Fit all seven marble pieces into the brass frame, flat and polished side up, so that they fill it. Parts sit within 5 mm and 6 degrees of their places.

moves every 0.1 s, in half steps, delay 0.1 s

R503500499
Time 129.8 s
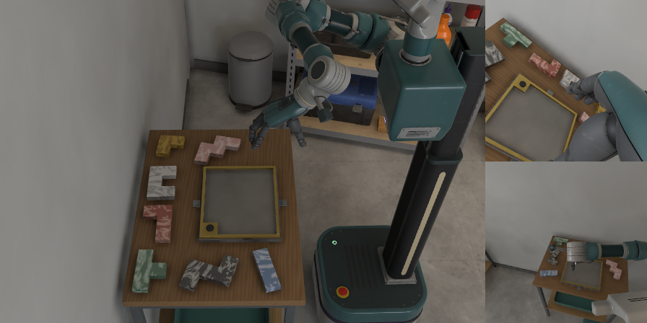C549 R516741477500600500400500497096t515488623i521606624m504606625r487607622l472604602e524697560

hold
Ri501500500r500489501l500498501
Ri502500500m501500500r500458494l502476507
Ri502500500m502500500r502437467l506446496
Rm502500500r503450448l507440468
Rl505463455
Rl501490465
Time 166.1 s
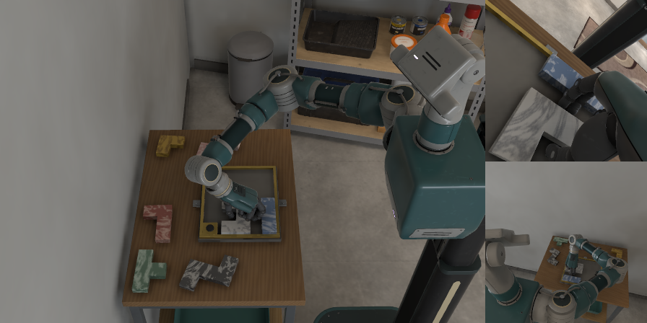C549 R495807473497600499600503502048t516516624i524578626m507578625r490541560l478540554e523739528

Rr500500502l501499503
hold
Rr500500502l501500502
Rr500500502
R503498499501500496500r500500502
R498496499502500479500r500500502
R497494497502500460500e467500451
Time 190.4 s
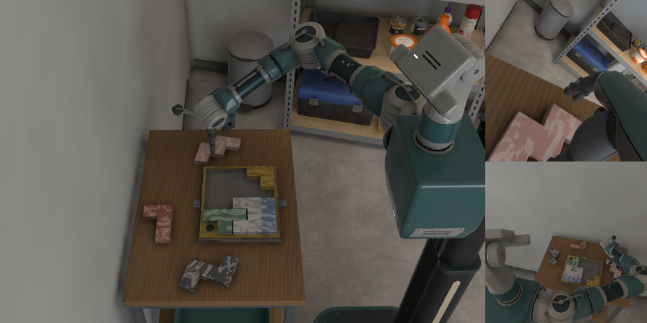C549 R474801544500600500520500598096t515492624i524602625m506602626r490540566l479539560e540720549

R504538500t500505500i500495500m500496500
R504542500t500505500m500496500e490514492
R504532500t500505500i500496500m500496500e488508491
R503516497t500505500i500496500m500495500e495506496
Rt500505500i500496500m500495500
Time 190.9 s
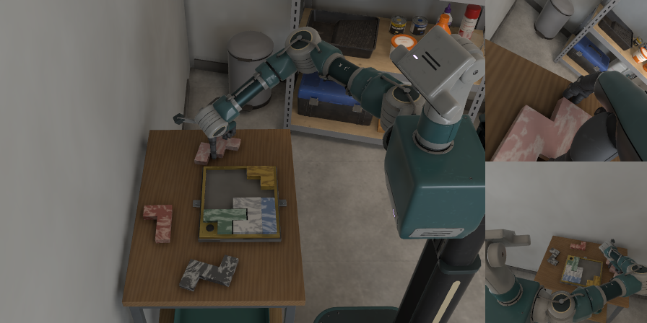C549 R475810544501600501520499598083t515498624i524596626m506597625r490540566l479539560e538722547

Rt500505500i500496500m500495500
Rt499500500i500496500m500495500
Ri500501500m500495500
Rt500506501i500499500m500499500
Rt501515501i500496501m500497500r500500498l500500498
Rt501522500i499491501m500493500r500500497
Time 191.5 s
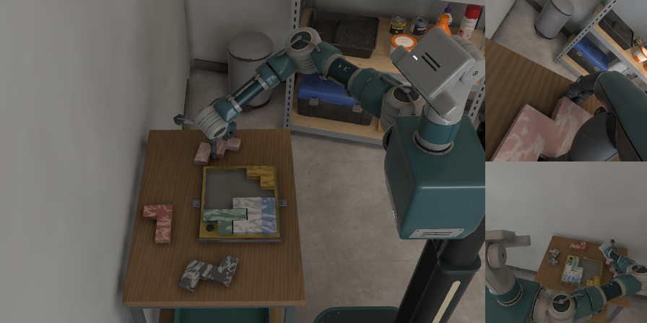C549 R475810544500600501520499598076t515501625i524592626m506592626r490540566l479539560e538723547

Ri499491500m500491499l500500497
Ri499490500r500500497
Rr500500497l501500498
Rr500500497l501501498
Rr500500497l501501498
R502498501l500500498
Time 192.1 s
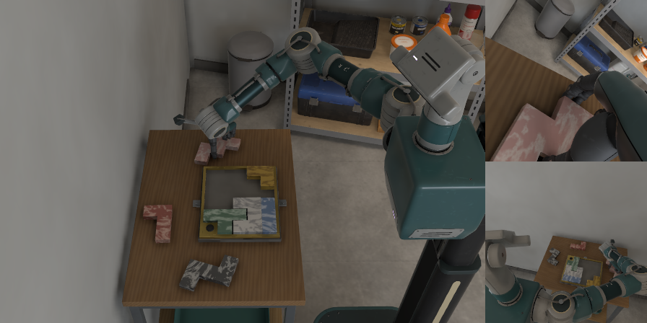C549 R475810544500600500520499598074t515503625i523592625m506592625r491540560l479540555e538723547

Rr500501497l500500498
hold
Rr499501498l500501498
hold
R503482499
R503456499r500502499l500501499
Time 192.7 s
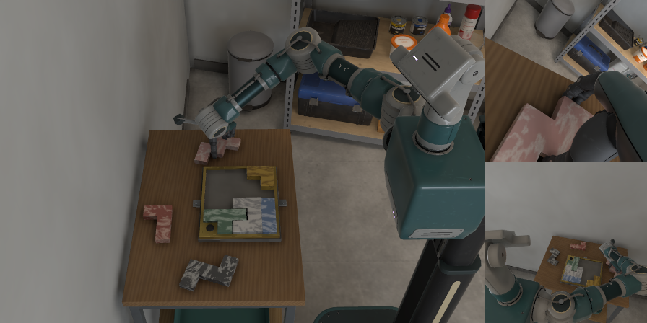C549 R475810544500600500520499598074t515503625i523592625m506592625r490541557l479541552e538723547

R506432485502486501500
R516420465500464500500
R522434448500442500500e546470531
R526460439500426500500e547480529
R528480434500418500500e551492524
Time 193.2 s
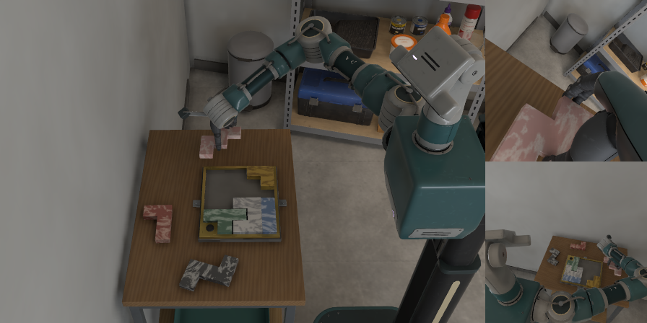C549 R477795539500600501495499600074t515503625i523592625m506592625r490543556l478542551e546717552

R528490432498416499500e553498523
R529494430498416499500e553500523
R527496429497418501500e550502519
R527500429497418501500e549504519
R529506430499416502500e547506516
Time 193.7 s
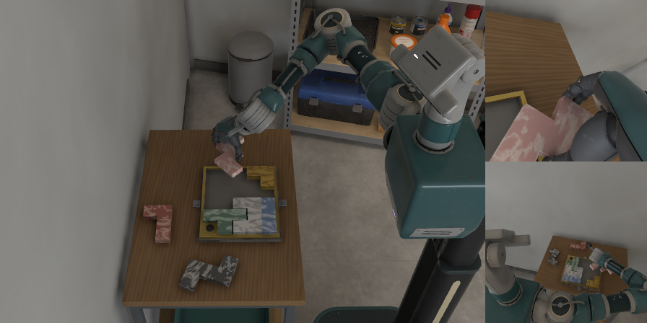C549 R485793520501600501426500567074t515503625i523592625m506592625r490543556l478542551e559715559

R528512434499420502500e540504513
R525518441497428501500
R517524455498446499500
R510530474498468499500
R505526487498484499500
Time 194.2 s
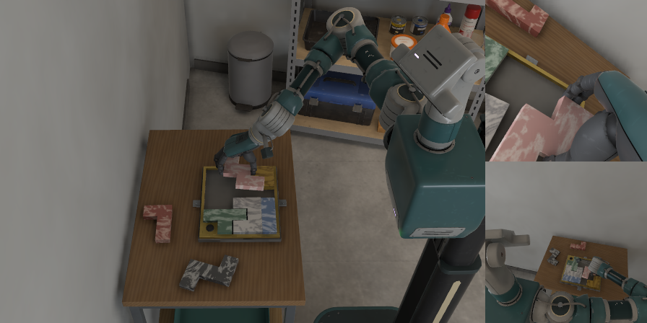C549 R491797504500600501400500505074t515503625i523592625m506592625r490543556l478542551e567717561

hold
R503500497
hold
hold
hold
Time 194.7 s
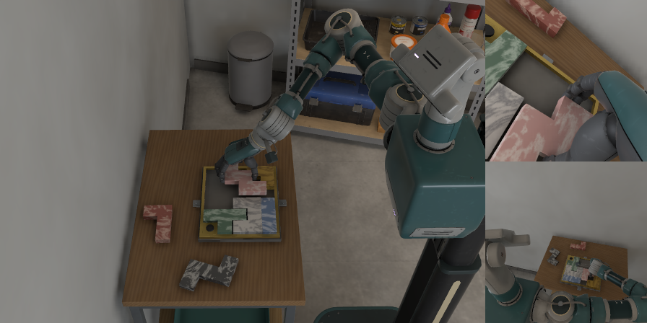C549 R492801503501600500400501498074t515503625i523592625m506592625r490543556l478542551e566718561

hold
R501498496
hold
hold
R501496498
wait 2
R503502499498500499500
R503506499496498499500
